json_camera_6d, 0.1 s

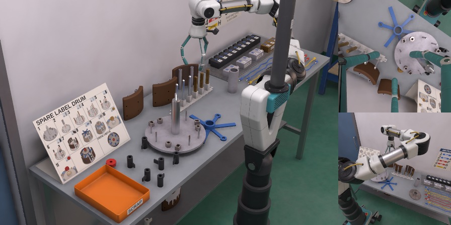R 128 -230 2339, -1 83 55, -63 42 -65, 79, tips 0 -46 200, 40 23 199, -39 23 199. Base. Camera 1463, 1 -83 -56
{"arm": {"position": [0.128, -0.230, 2.339], "rotation": [0.773, 0.358, -0.523, -0.634, 0.422, -0.648], "gripper": 0.079, "thumb": [0.000, -0.046, 0.200], "index": [0.040, 0.023, 0.199], "middle": [-0.039, 0.023, 0.199]}, "base": [0.000, 0.000, 0.000]}

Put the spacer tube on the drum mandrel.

{"arm": {"position": [0.171, -0.239, 2.404], "rotation": [0.773, 0.359, -0.523, -0.635, 0.427, -0.644], "gripper": 0.079, "thumb": [0.000, -0.046, 0.200], "index": [0.040, 0.023, 0.199], "middle": [-0.040, 0.023, 0.199]}, "base": [0.000, 0.000, 0.000]}
